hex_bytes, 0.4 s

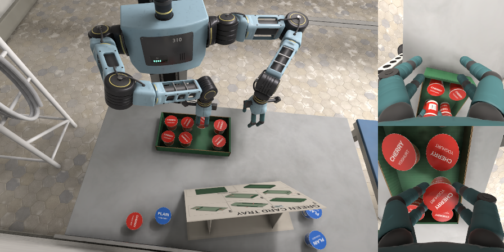R 64 849 512, -1 100 0, 9 0 100, 37, tips 19 -27 130, 19 26 131, -19 28 131, -19 -28 131. L 281 823 510, -1 100 1, 16 1 -99, 63, tips 19 40 131, 19 -40 131, -19 -40 131, -19 39 131. Base. Camera 1799, 0 87 49, 100 -1 0

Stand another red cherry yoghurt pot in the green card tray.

8007FF980800800800CBC8027CF80E80084B81880086782080079D81D8008008008008008006D5800800800800800800800800800800800800800800800
